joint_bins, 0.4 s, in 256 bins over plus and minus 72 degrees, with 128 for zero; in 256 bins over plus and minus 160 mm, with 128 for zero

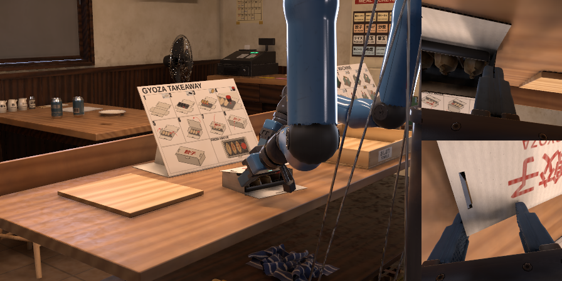R joints 0 3 97 27 -93 9, 479 -117 848, 11 45 -89, 9 88 46, 61. L joints -44 -22 107 -41 -48 55, 408 48 839, 78 -8 -62, 11 99 1, 1. Torso joints 725. Base. Camera -643 1154 1241, 72 -67 -19, -68 -73 -1

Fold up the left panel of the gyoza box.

128 127 130 128 128 127 161 128 128 128 128 128 128 0 128 128 128 128
